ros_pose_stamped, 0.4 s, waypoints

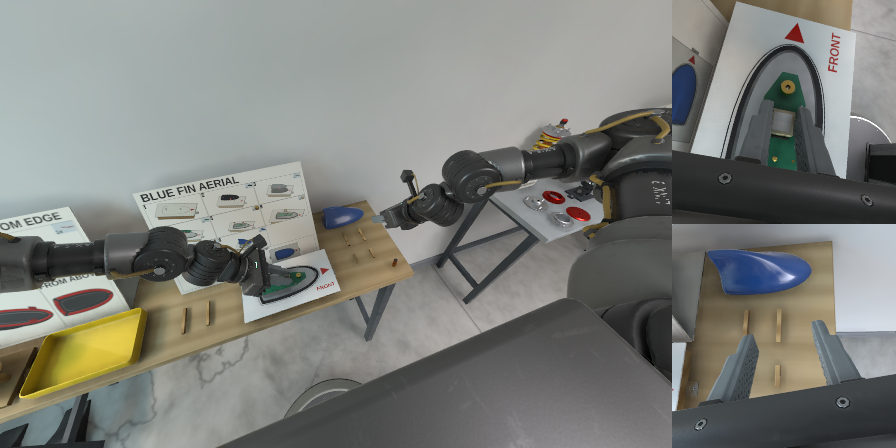R 511 -308 146, 65 14 -74, 21 -98 0, 50. L 453 8 67, 2 -68 -73, -100 -2 -1, 20. Base. Camera 124 -25 626, 63 -22 -75, -32 -95 0
right_pose: {position: {x: 0.5115, y: -0.3075, z: 0.1460}, orientation: {x: -0.928, y: -0.099, z: -0.356, w: 0.040}}
right_gripper: {position: 0.0500}
left_pose: {position: {x: 0.4532, y: 0.0083, z: 0.0666}, orientation: {x: 0.663, y: -0.653, z: 0.263, w: 0.255}}
left_gripper: {position: 0.0205}
base: {forward: 0.0000, left: 0.0000, turn_left: 0.000}

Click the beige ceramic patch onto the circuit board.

right_pose: {position: {x: 0.5117, y: -0.3076, z: 0.1456}, orientation: {x: -0.928, y: -0.099, z: -0.356, w: 0.040}}
left_pose: {position: {x: 0.4533, y: 0.0083, z: 0.0574}, orientation: {x: 0.663, y: -0.653, z: 0.263, w: 0.254}}
left_gripper: {position: 0.0121}
